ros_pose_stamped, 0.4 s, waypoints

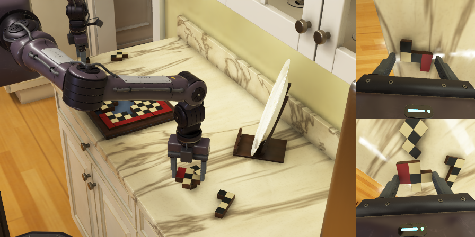R 399 -523 80, 0 0 -100, 78 -63 0, 70. L 411 374 30, 0 0 -100, -16 -99 0, 86. Base. Camera -223 -1596 1096, 40 73 -55, 88 -48 0
right_pose: {position: {x: 0.3993, y: -0.5235, z: 0.0797}, orientation: {x: 0.903, y: 0.429, z: 0.001, w: 0.001}}
right_gripper: {position: 0.0700}
left_pose: {position: {x: 0.4108, y: 0.3741, z: 0.0304}, orientation: {x: 0.997, y: -0.082, z: -0.001, w: 0.001}}
left_gripper: {position: 0.0856}
base: {forward: 0.0000, left: 0.0000, turn_left: 0.000}

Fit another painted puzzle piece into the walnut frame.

right_pose: {position: {x: 0.3992, y: -0.5235, z: 0.0799}, orientation: {x: 0.903, y: 0.429, z: 0.002, w: 0.000}}
right_gripper: {position: 0.0592}
left_pose: {position: {x: 0.4110, y: 0.3742, z: 0.0229}, orientation: {x: 0.997, y: -0.083, z: 0.001, w: 0.002}}
left_gripper: {position: 0.0596}
base: {forward: 0.0000, left: -0.0002, turn_left: 0.000}
